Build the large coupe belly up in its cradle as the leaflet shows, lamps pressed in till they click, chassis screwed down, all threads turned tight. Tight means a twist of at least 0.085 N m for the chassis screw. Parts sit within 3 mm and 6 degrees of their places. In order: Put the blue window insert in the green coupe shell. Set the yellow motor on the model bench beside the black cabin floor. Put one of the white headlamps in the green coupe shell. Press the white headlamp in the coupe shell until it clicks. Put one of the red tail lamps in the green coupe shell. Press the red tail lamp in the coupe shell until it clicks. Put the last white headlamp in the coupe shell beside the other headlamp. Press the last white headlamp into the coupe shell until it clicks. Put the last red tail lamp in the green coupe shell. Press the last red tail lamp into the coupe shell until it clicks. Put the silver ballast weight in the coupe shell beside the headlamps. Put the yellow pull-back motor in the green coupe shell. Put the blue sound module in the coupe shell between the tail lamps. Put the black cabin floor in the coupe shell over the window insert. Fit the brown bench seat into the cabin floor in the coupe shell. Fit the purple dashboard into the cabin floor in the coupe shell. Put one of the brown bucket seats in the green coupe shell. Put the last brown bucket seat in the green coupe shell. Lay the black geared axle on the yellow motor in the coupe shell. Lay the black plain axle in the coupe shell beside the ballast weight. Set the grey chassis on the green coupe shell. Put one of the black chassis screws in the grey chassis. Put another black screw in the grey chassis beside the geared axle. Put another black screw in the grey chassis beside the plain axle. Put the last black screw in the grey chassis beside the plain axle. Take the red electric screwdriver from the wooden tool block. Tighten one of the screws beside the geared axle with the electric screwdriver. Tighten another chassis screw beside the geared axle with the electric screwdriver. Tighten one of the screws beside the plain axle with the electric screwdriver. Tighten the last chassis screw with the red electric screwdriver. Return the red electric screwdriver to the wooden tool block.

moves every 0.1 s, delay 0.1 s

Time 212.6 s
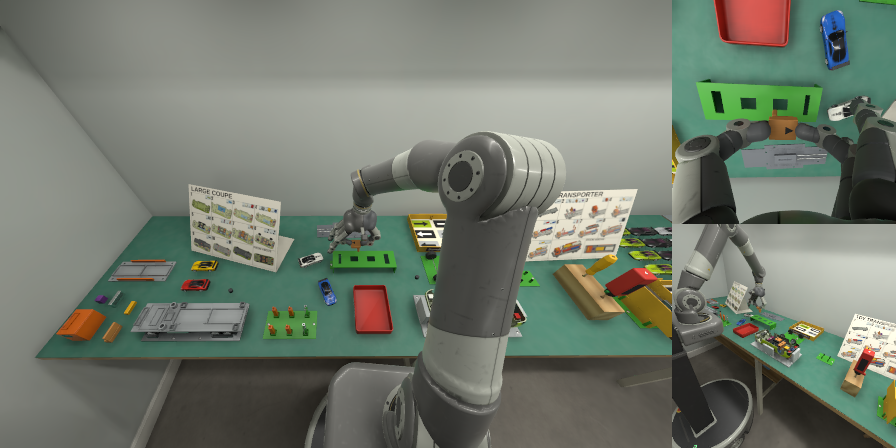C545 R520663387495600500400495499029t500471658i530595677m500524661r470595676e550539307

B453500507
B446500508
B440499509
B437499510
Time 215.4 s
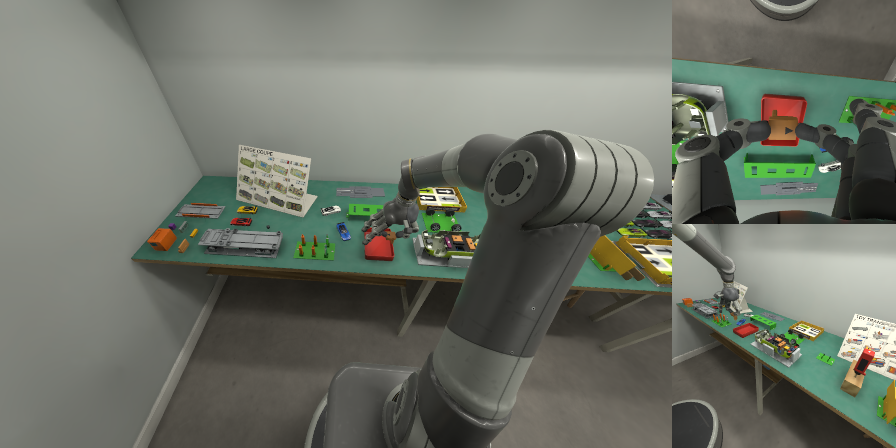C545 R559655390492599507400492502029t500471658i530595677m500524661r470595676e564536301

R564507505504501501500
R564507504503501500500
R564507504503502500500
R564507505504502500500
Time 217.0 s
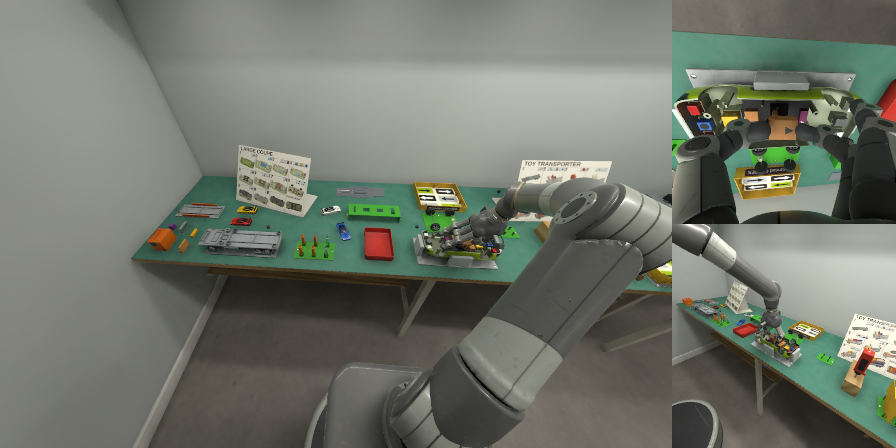C545 R632671396490597520401488506029t500471658i530595677m500524661r470595676e598557305

hold
hold
R500505501
R500510501501500500500
R500510501
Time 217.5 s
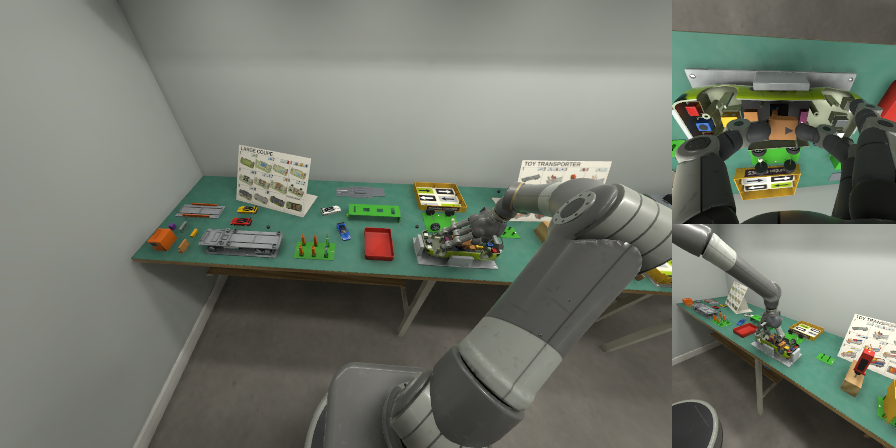C545 R632673396490597520401488506029t500471658i530595677m500524661r470595676e598557306

R500507500
R500505500
R500503499
R501501499499500500500
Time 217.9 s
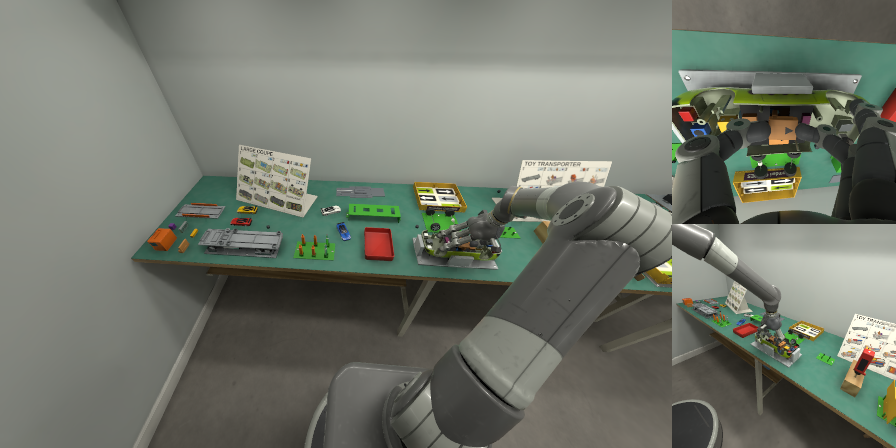C545 R632676396490597521401488506029t500471658i530595677m500524661r470595676e599558306

R501500499
R501502500497500500500
R501502501496500500500
R500502503496500500500
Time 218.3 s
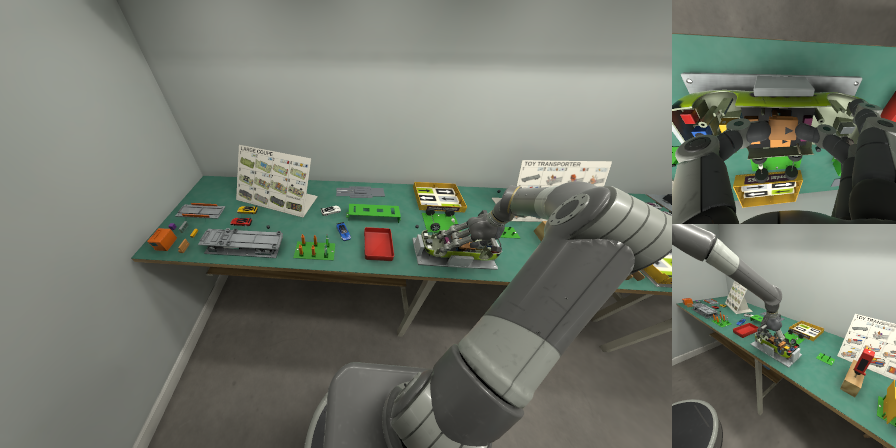C545 R632676396490598517401488507029t500471658i530595677m500524661r470595676e599560308

R500502502497500500500
R500501501498499500500
hold
R500500500
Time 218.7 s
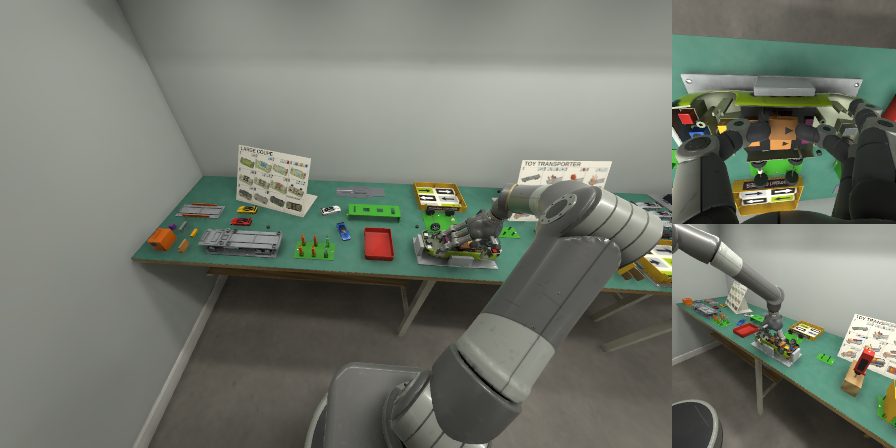C545 R632677397489598514401488506029t500471658i530595677m500524661r470595676e599562310

hold
hold
R500502501497500500500
R500504503493500500500
R501507504492500500500
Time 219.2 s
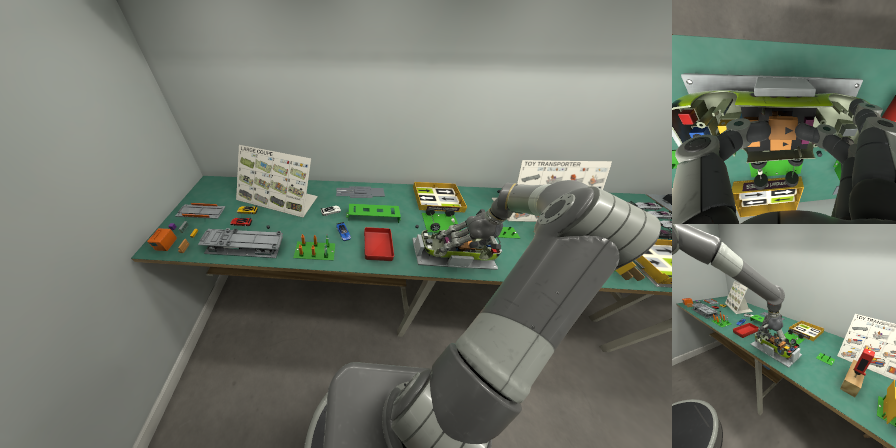C545 R632677397489599510401489506029t500471658i530595677m500524661r470595676e598564314

R500508503492500500500
R500507502495500499500
R499506501498500498500
R499505500500500497500
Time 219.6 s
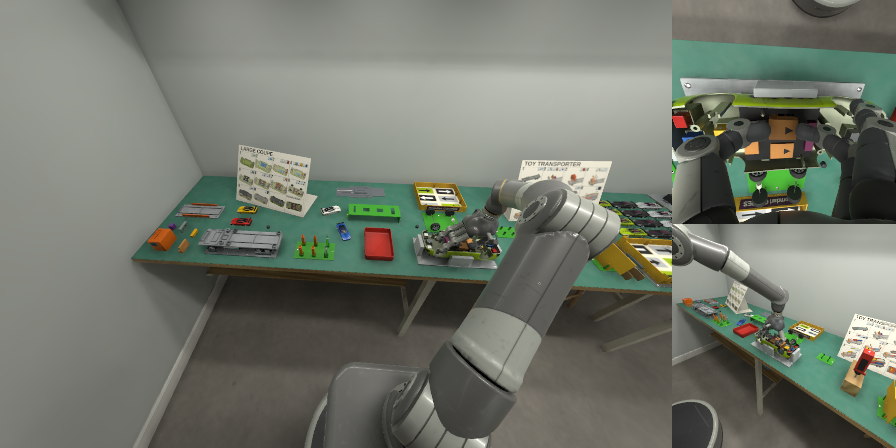C545 R632681398490599501401490507029t500472658i530595677m500524661r470595676e597569319

R500503500t500506497m500490496
R500501500500500499500t500502499m500497499
Rt500499500m500501500
Rt500497500m500502500
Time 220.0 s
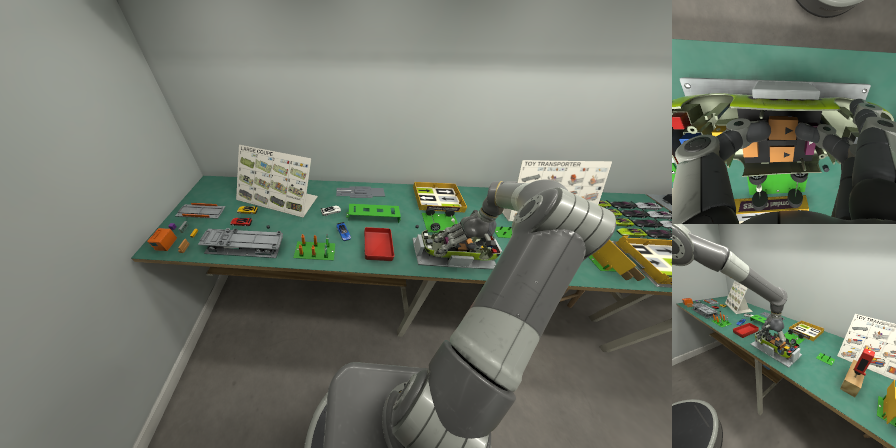C545 R632682398492600501401492507030t500472658i530595677m500524661r470595676e597568319

Rt500496500m500504500
Rt500498500i500511494r500511494
Ri500517491m500502499r500517491
Ri500522486r500517490
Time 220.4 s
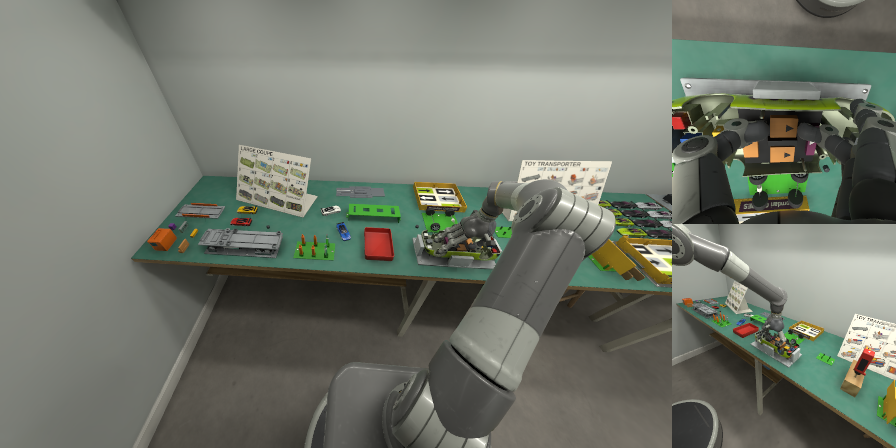C545 R632682398492600501401492507036t500469658i530600674m500528661r470600673e597568319

Rr500516489
Ri500508494r500513490
R498500500500500500500i500508494
Rt500501500i500510493
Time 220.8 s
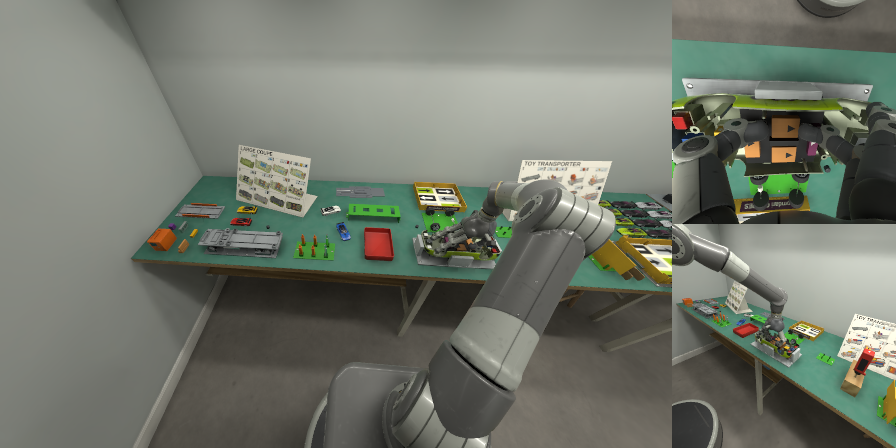C545 R633682398493600501401493507036t500469658i530611667m500528660r470620661e596568319

Ri500511491
R497499500i500514489
R498493500i500511489
R500486500t500504500i500507494m500496500r500502498
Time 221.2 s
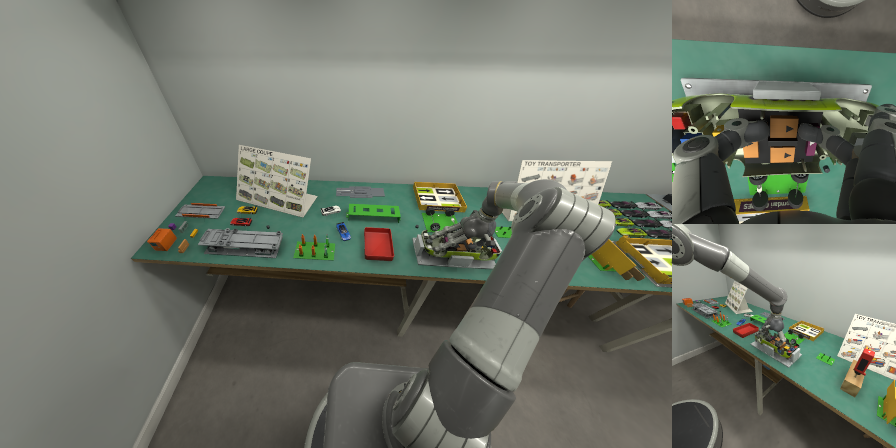C545 R632681398493600501401493507035t500469658i530621660m500528660r470622659e596567319

R500475500500500498500t500505500i500502498m500495500
R500467500499500496500m500495500
R499471500499500495500t500503500m500495500
R499481500499500496500t500503500m500495500
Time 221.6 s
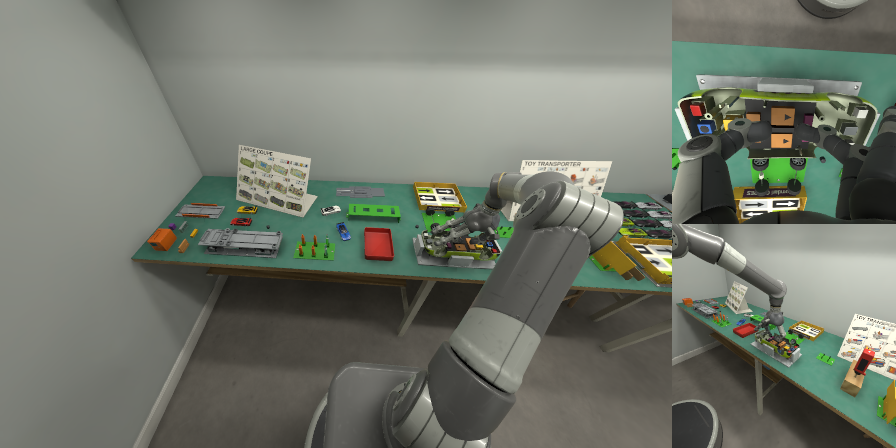C545 R632670398497600501400497507026t500474658i530625657m500523660r470624657e592561317

R500491500t500503500
R500498500499500499500t500504500
Rt500500499m500498499
Rt500502498i500496503m500494498r500497503
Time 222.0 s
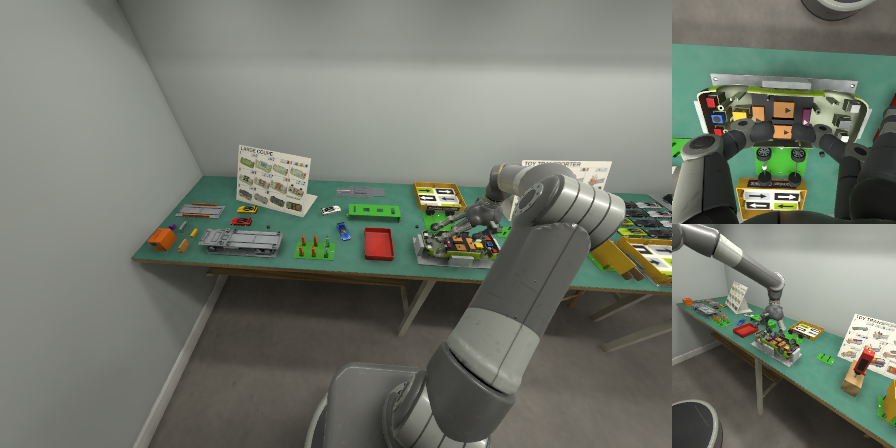C545 R632667398500600500400500507019t500477658i530625657m500519660r470624657e590560317

Rt500500499i500499500m500499500r500500501
Rt500503499i500498502m500497499r500497503 B506500501
Rt500501501i500503498m500503501r500501499 B516500502
Rm500503501 B527500504
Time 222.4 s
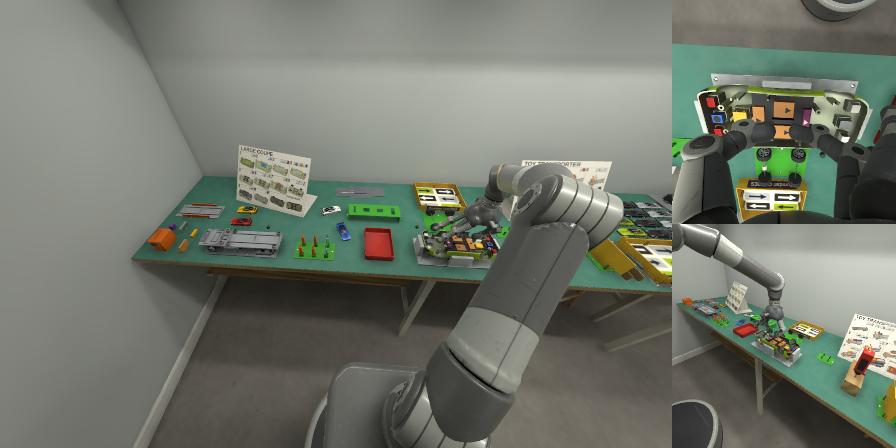C545 R632666398500600500400500507014t500478657i530623658m500516659r470623659e590560319

R500501502 B537500505
B547500506
B554500507
B560500508
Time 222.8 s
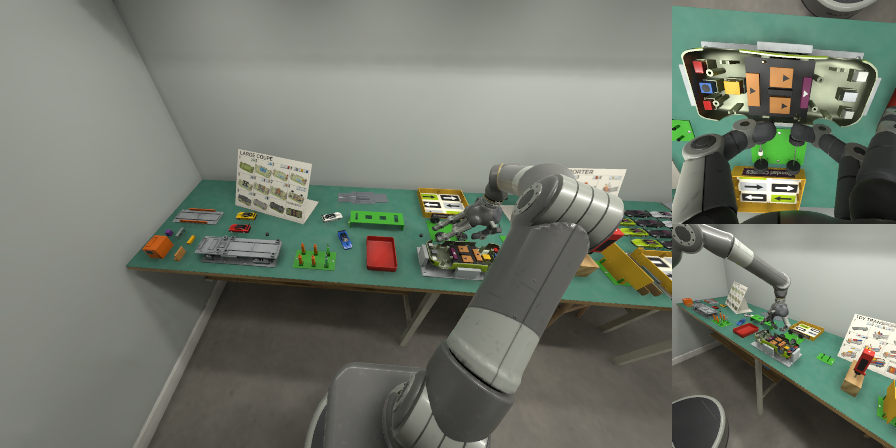C545 R632666398500600500400500507017t500478658i530625657m500519660r470624657e590560320

B563501509
B564501509
B563500507
B561500506
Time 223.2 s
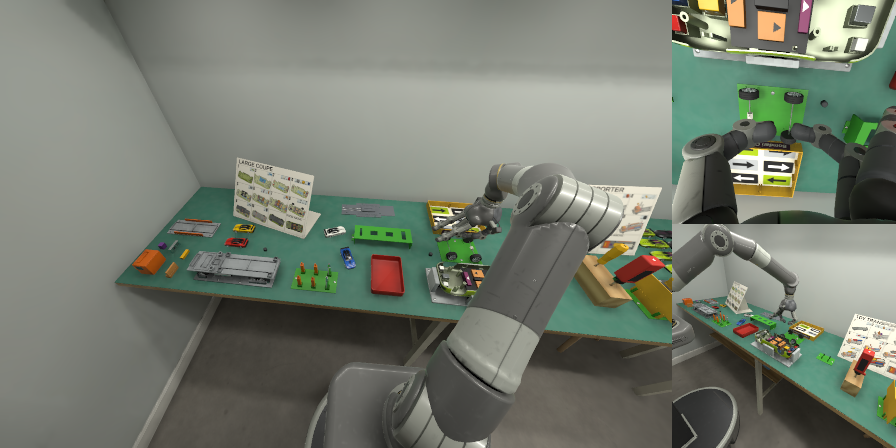C545 R632666398500600500400500507017t500478658i530625657m500519660r470624657e591560320

B556500508
B549500507
B541500506
B532500505
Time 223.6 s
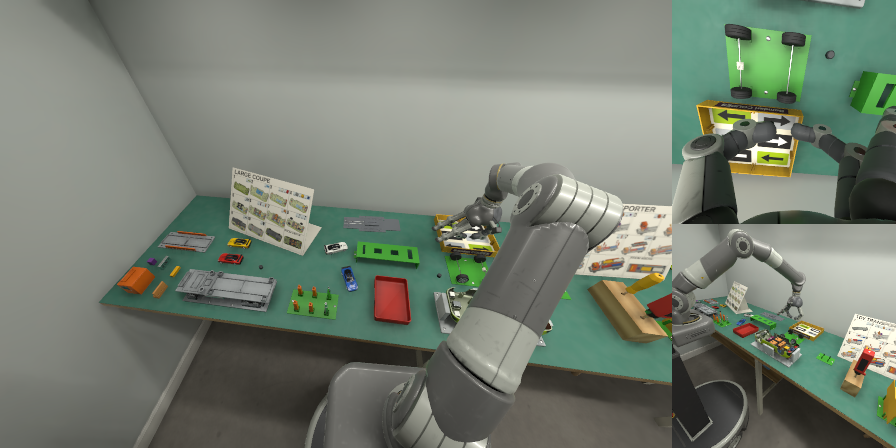C545 R632667398500600500400500507017t500478658i530625657m500519660r470624657e590560319

B521500503
B509500501
hold
hold
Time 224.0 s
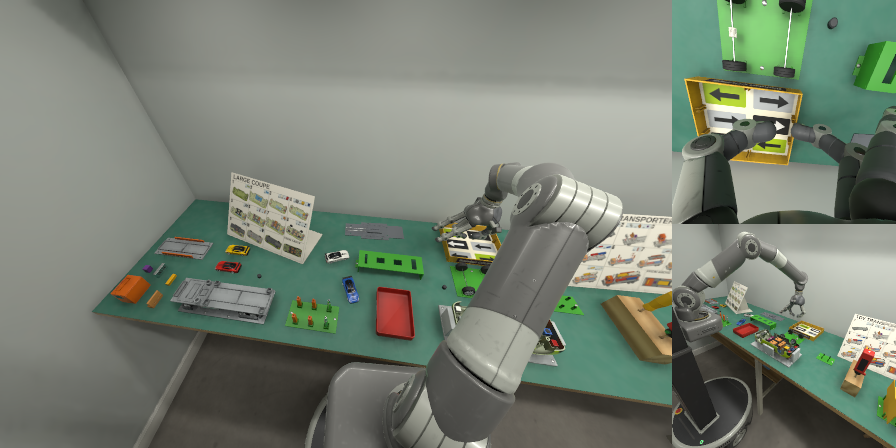C545 R632667398500600500400500507017t500478658i530625657m500519660r470624657e590560317

hold
hold
hold
R500494500
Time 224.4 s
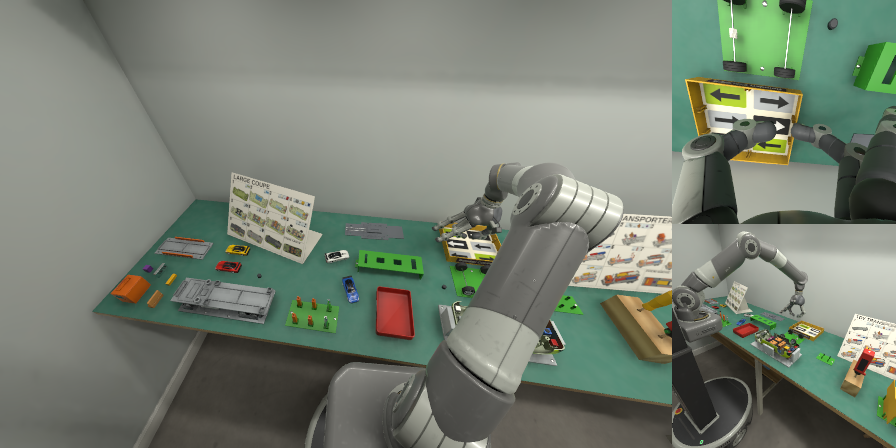C545 R632667398500600500400500507017t500478658i530625657m500519660r470624657e590560317

R501489499500502500500
R504484497500508501500
R509484494500516501500
R514492490501526502500
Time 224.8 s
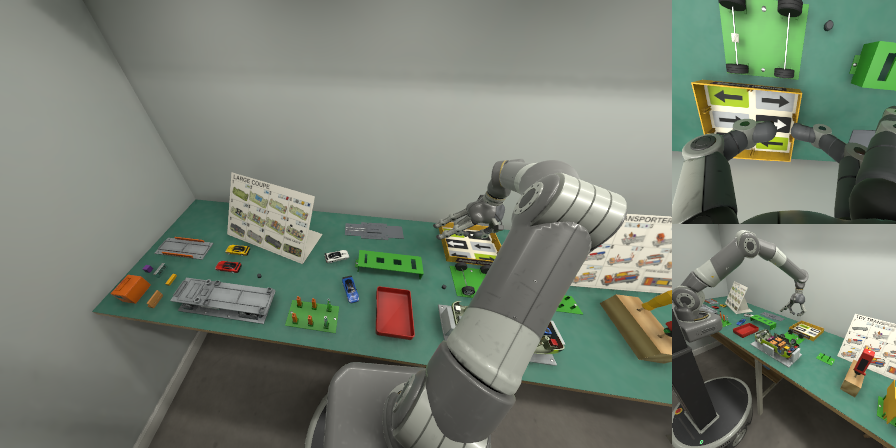C545 R634661397499600500401499516017t500478658i530625657m500519660r470624657e590558315

R518502487501535503500
R521511485501539503500
R522518484502540502500
R521523483502541502500
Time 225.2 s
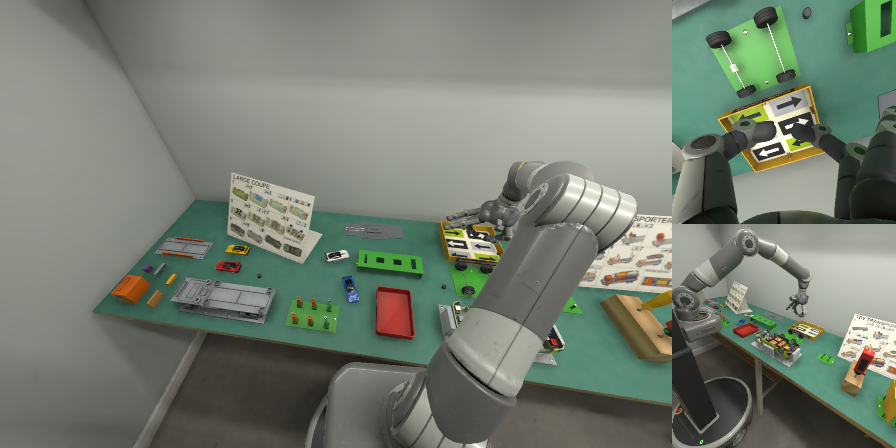C545 R642663391496600503424495565017t500478658i530625657m500519660r470624657e592558314

R521523484503541502500
R521521484503541501500
R520517484503540500500
R517514487503534500500
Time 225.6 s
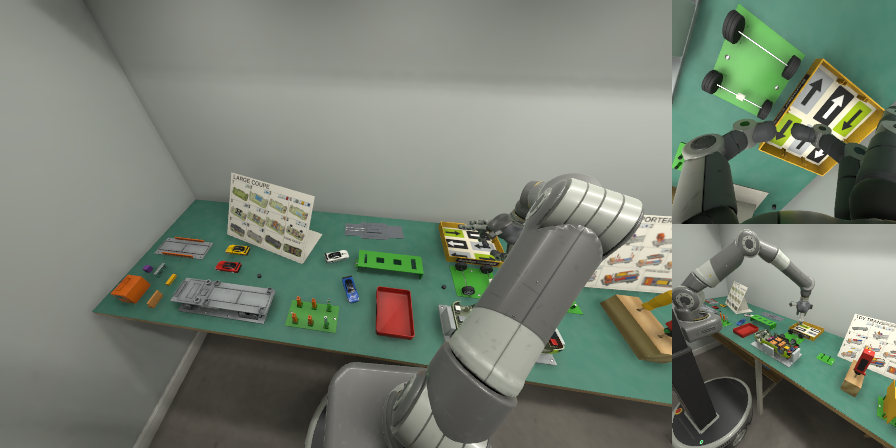C545 R651673384498600509478491597017t500478658i530625657m500519660r470624657e593559313

R514513490503527500500
R508512493502517500500
R503510497501507499500
R501505499500502499500
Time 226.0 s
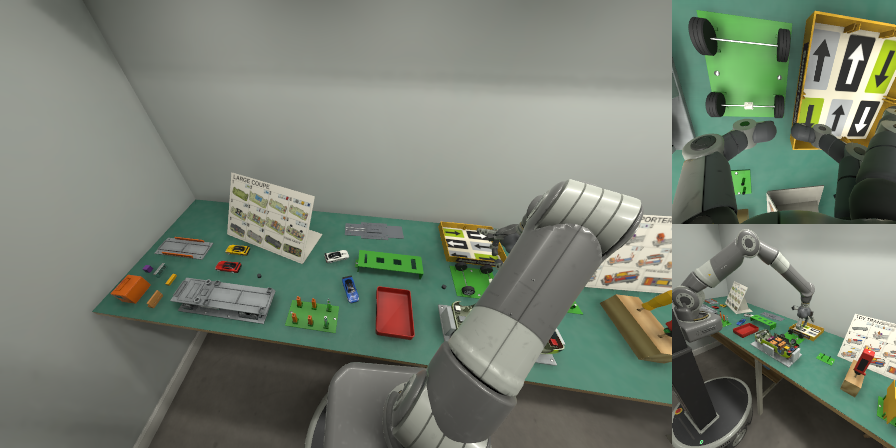C545 R656679380501599512514488598017t500478658i530625657m500519660r470624657e594560313

hold
hold
hold
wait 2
R499507500
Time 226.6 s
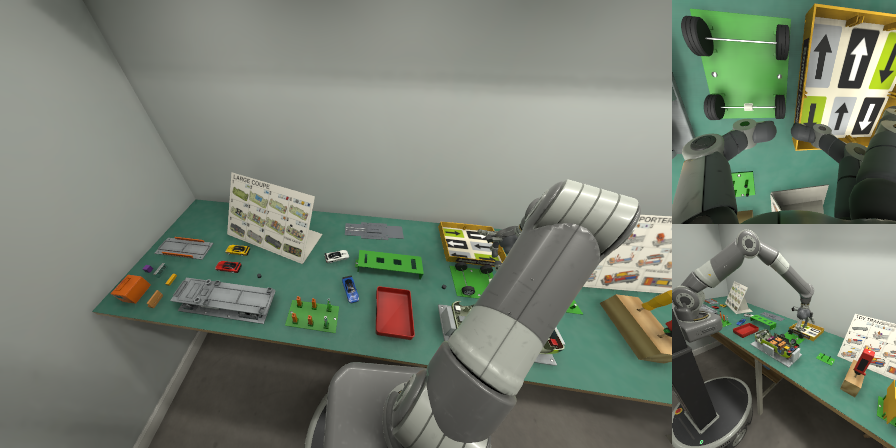C545 R657680380502599512514488598017t500478658i530625657m500519660r470624657e594560314

R499515500
R499522500500499500500
R499524500
R499518500
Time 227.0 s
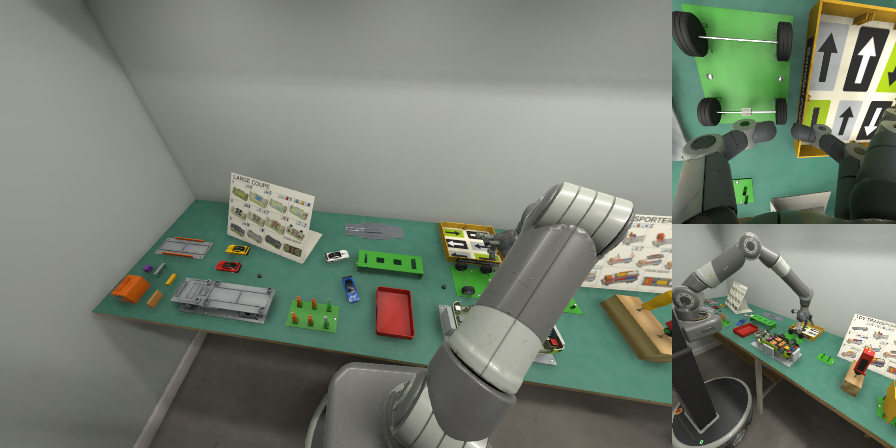C545 R656687380501599512514488598017t500478658i530625657m500519660r470624657e596564316

R500510500
hold
hold
hold
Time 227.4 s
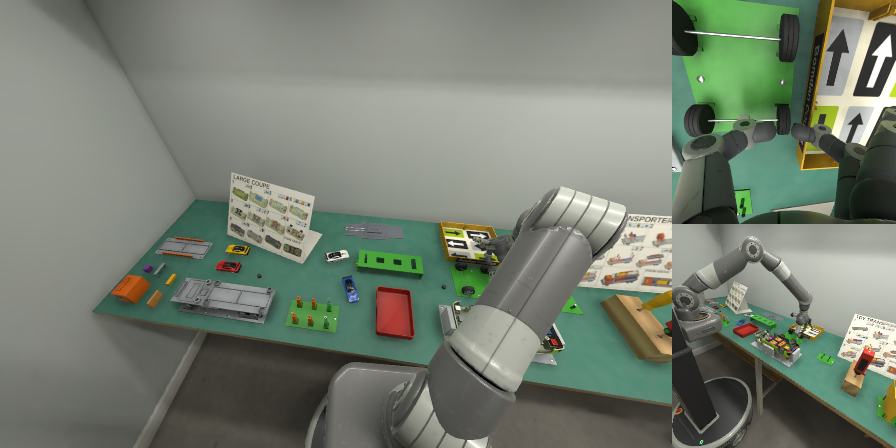C545 R656691380502599512513488598017t500478658i530625657m500519660r470624657e597565316

Rt500506500m500495500
hold
Rm500495500
Rt500504500m500495500
Rt500500499m500498499
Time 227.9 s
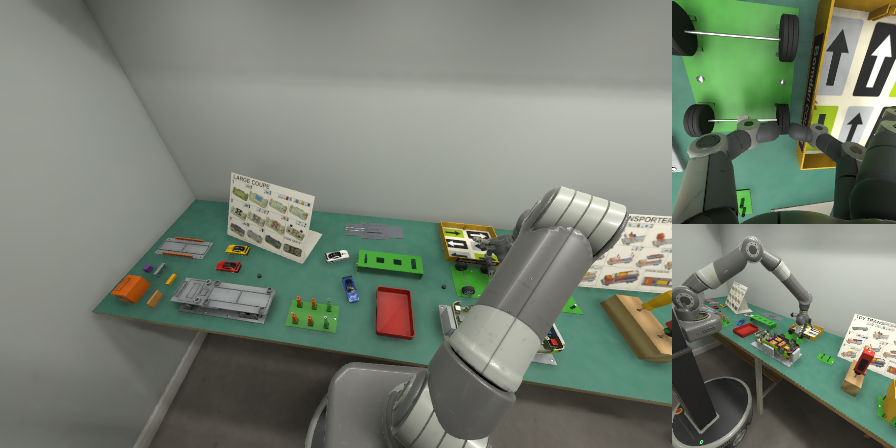C545 R656691380502599512513488598008t500483659i530625657m500515661r470624657e597565316

Rt500502498i500497503m500493496r500495504
Rt500505496i500493506m500489493r500493506
Rt500506496i500491508m500489493r500492506
Rt500507496i500492506m500488493r500492506
Ri500492506r500492506
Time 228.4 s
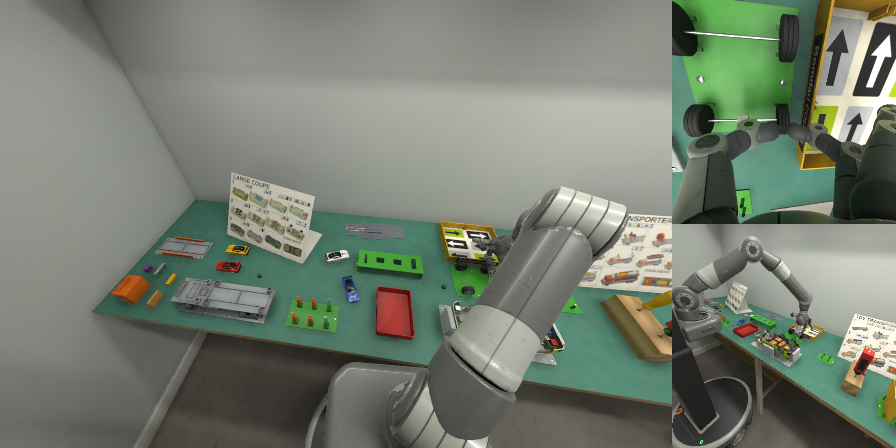C545 R656691380502599512513488598008t500483658i530618663m500515660r470617663e597565316

Ri500493505r500492505
Rr500492505
Rr500492505
R500496500i500501499r500492505
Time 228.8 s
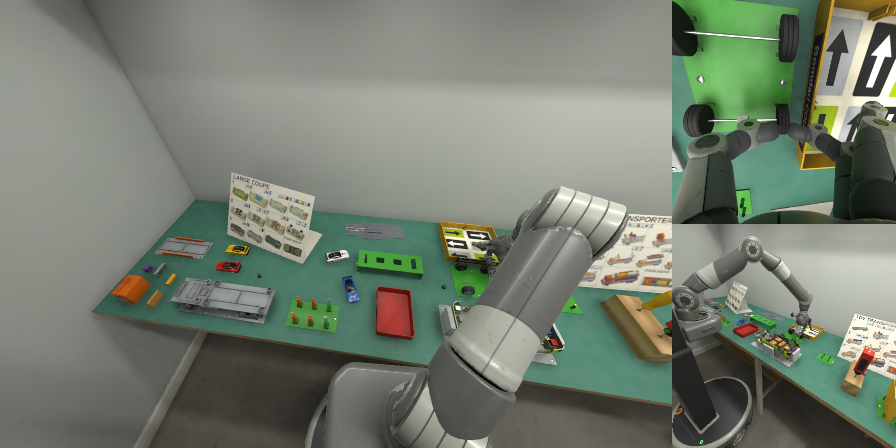C545 R656691380502599512513488598008t500483658i530607671m500515660r470608669e597565316

R500490500r500492504
R500479500r500492504
R500466500
R500458500
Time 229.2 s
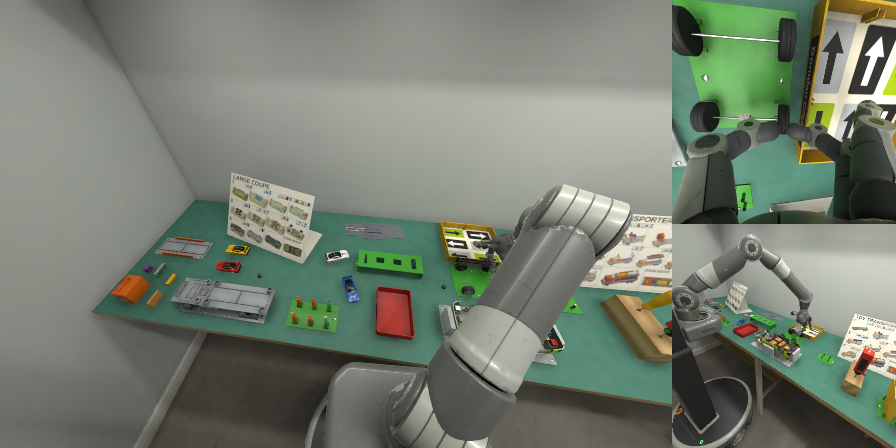C545 R656684380502599512513487598008t500482658i530603674m500514660r470597675e594561314

R500455500
R500458494
R501463483
R503473467
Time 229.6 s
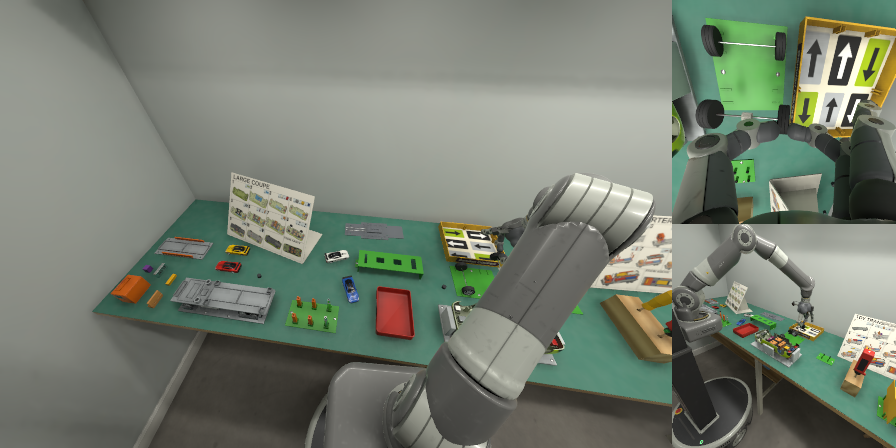C545 R656665378502599513513487598008t500482659i530603674m500514659r470596676e590552307

R504484451
R504493439
R504498435
R504502437
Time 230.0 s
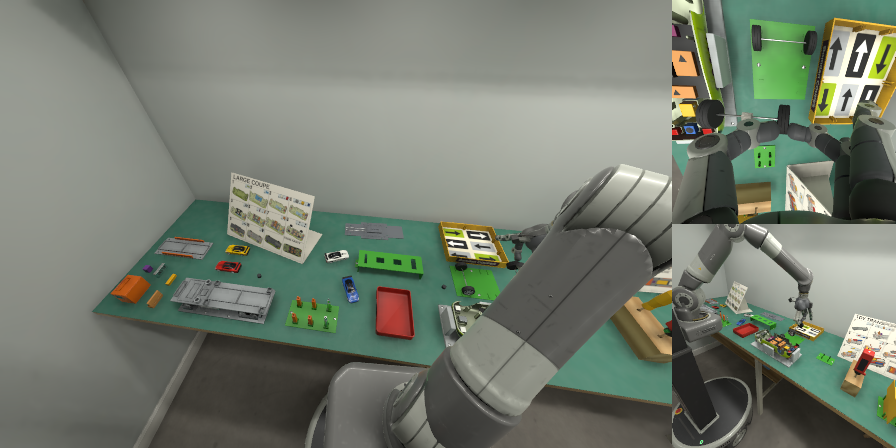C545 R658659356502599513513487598008t500482659i530603674m500514659r470596676e586542294

R504506442
R503509455
R502509472
R501507487
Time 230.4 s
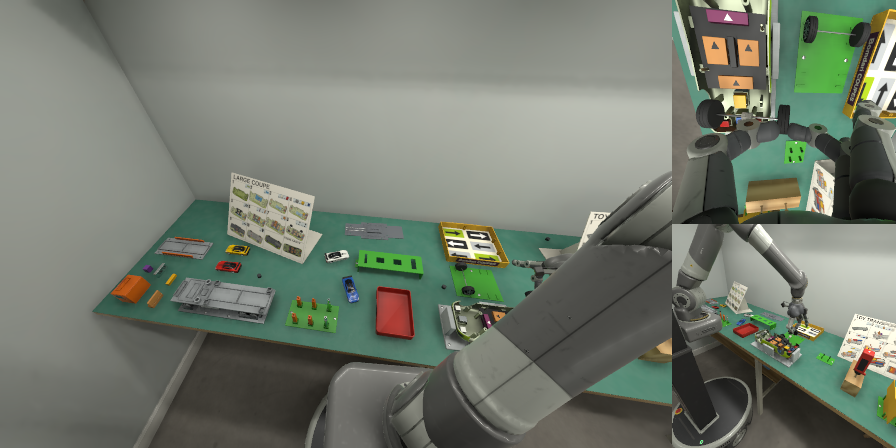C545 R659662333502599513513487598008t500482659i530603674m500514659r470595676e586538286

R500504496499501500500
hold
Rt500508495m500489495r500499500
hold
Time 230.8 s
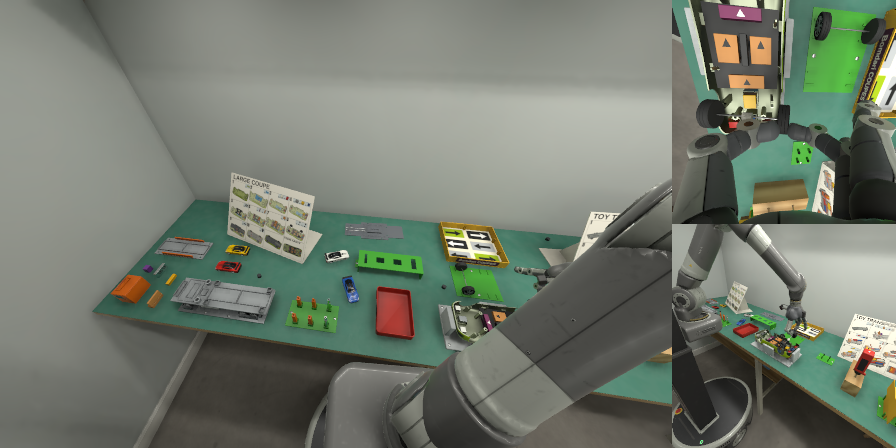C545 R660663331502599512514487598008t500482659i530603674m500514659r470595676e586538285

hold
hold
hold
R500503500497500501500
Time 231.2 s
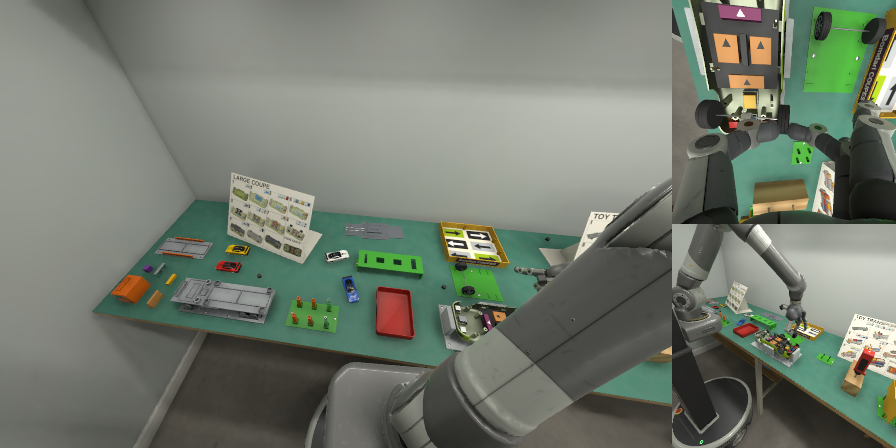C545 R660663331502599512514488598008t500482659i530603674m500514660r470594676e586538285

R499507501493500501500
R499511502490500501500
R499513502489500501500
R500513501491500501500
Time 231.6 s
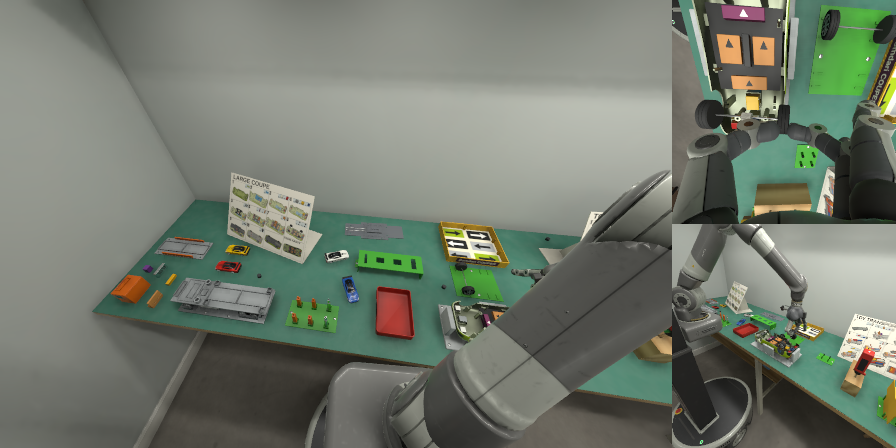C545 R659667331500600501514499599008t500482659i530603674m500514660r470594676e588542292

R500512500493500501500
R500508500
R499506500
hold
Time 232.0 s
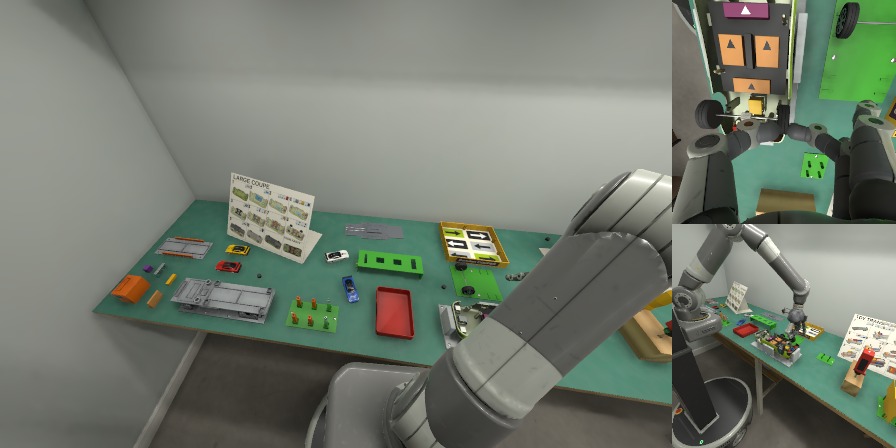C545 R659672331499600493514507599008t500482659i530603674m500514660r470594676e590545296

hold
hold
R500500500
hold
R500504500
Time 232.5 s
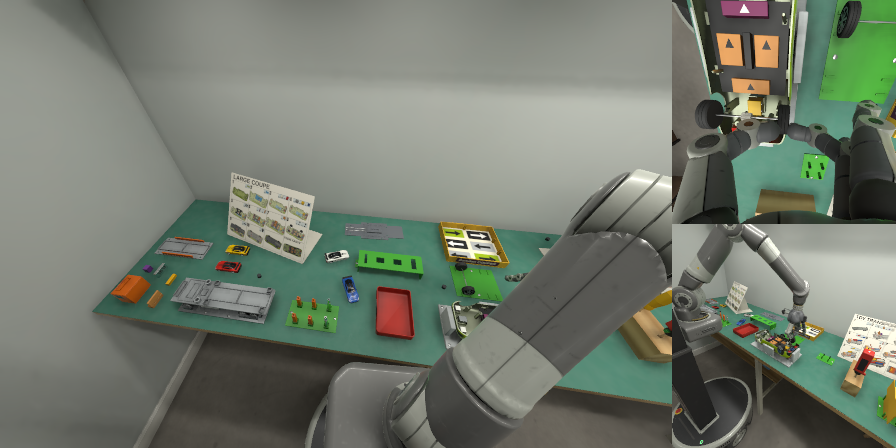C545 R659672331499600493514507599008t500482659i530603674m500514660r470594676e590545297

R500509500
R500512500
R500511500
R500508500
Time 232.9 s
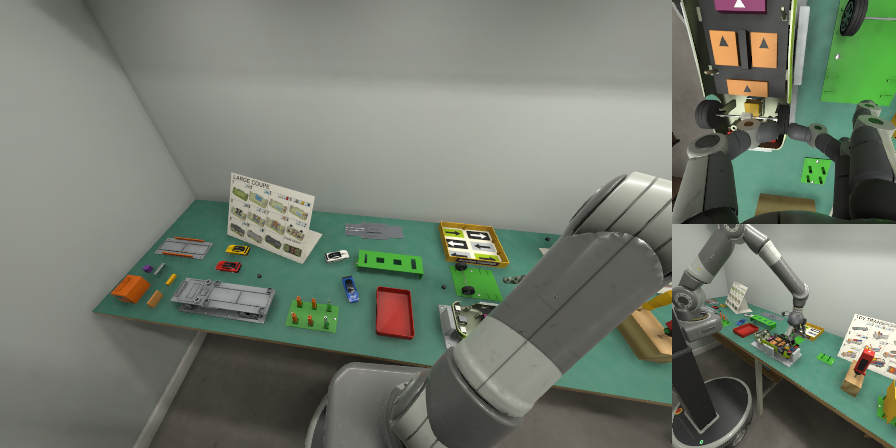C545 R659677331499600493514507599008t500482659i530603674m500514660r470594676e592547298

R499505500t500507496i500504497m500492497
Rt500502499i500502499m500497499
Rt500499500i500501500m500501500
R500500500t500497500m500502500
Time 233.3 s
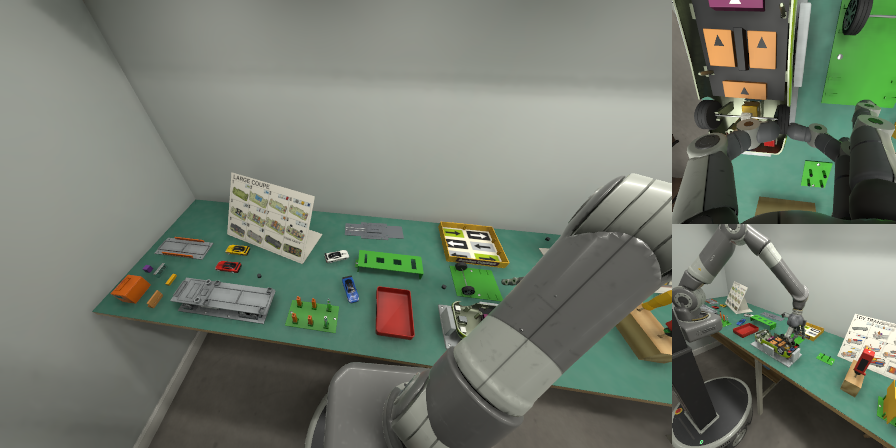C545 R659678331499600493514507599008t500482659i530602674m500514660r470594676e592548298

Rt500496500m500504500
Rt500497500i500509494r500511494
Rt500499499i500513491r500517491
Ri500516488r500522487
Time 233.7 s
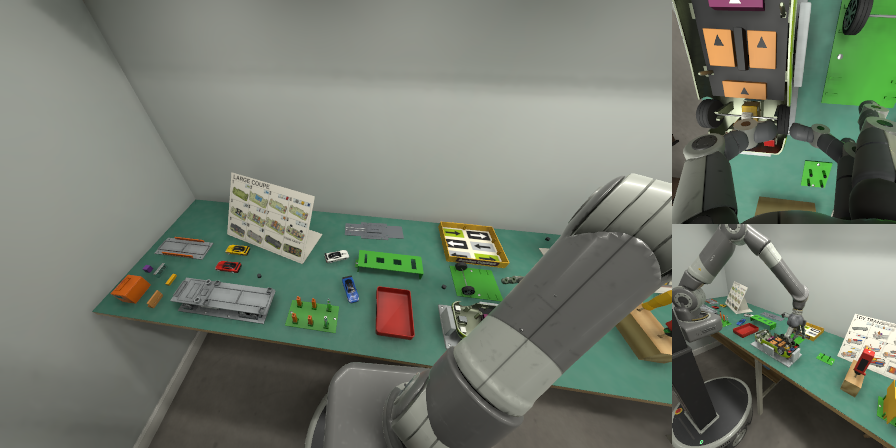C545 R659678331499600493514507599015t500479658i530610669m500518660r470604671e592548298

Rr500517489
Ri500509492r500512491
Ri500506495r500507494
hold
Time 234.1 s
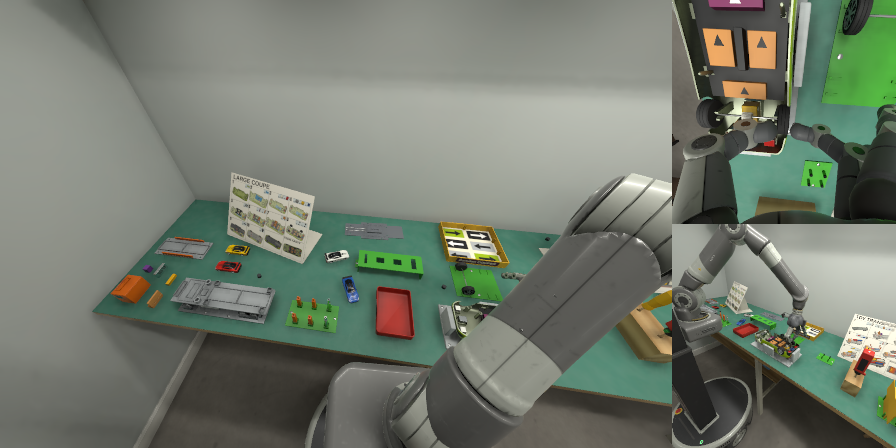C545 R659678331499600493514507599015t500479658i530622659m500518660r470622659e592548298

Rr500503498
R500499500
R500494501
R498488503m500501500
R493484512502500502500
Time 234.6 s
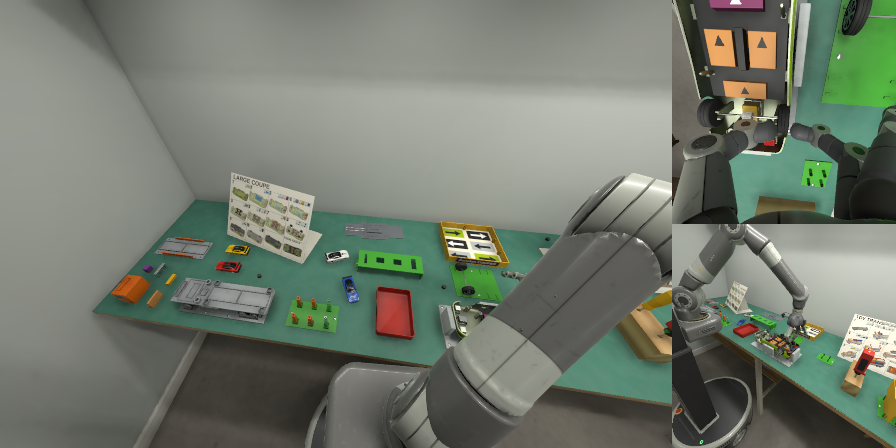C545 R659677332499600493514507599015t500479658i530624657m500518660r470625657e591547298

R487484525503500503500
R481490539504500504500
R475497550506500505500
R472502554507500506500
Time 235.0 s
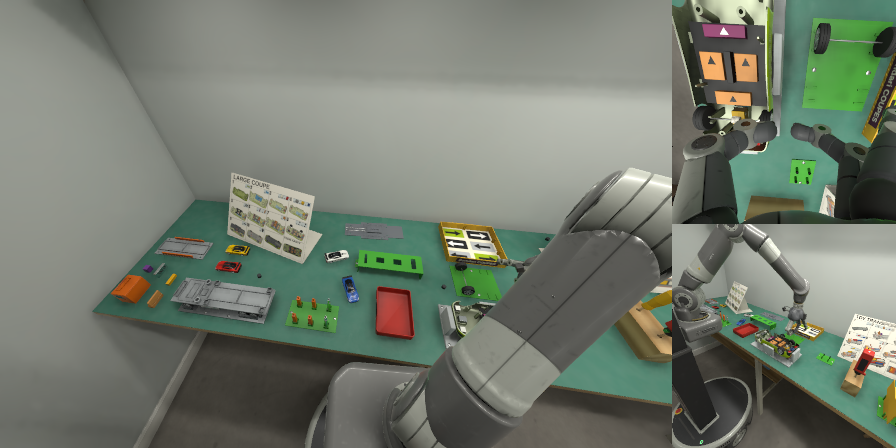C545 R652671345494600498514502599016t500479658i530624657m500519660r470625657e589547300

R472503555507501506500
R472504556507501506500
R473505555507500505500
R476510547506500504500
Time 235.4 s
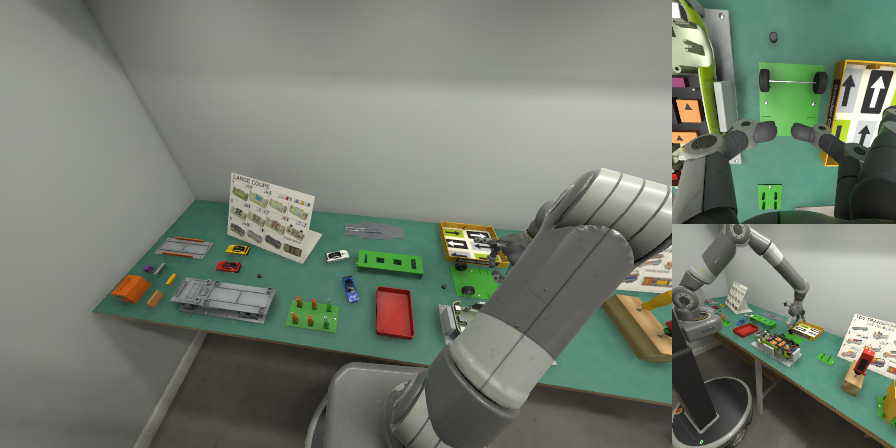C545 R639673370486599508515494599016t500479658i530624657m500519660r470625657e590552307

R481515537506500504500
R489516522
R496513509
R498507502
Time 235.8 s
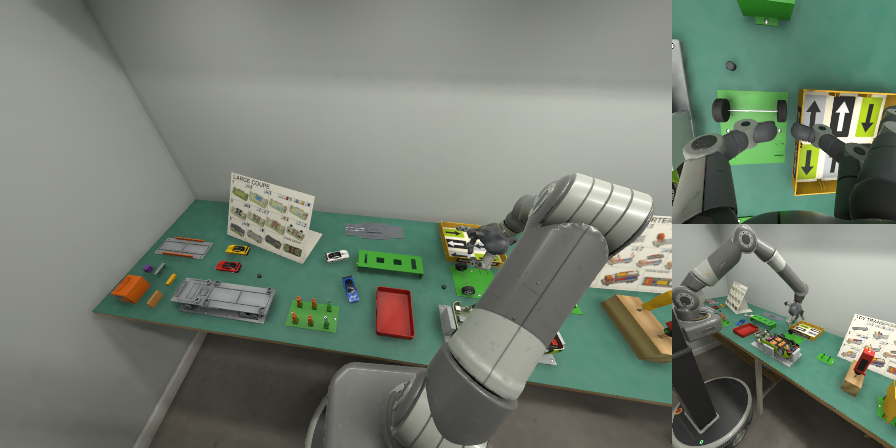C545 R632679384481597514515489598016t500479658i530624657m500519660r470625657e591557312

R500502500501500500500
hold
hold
hold
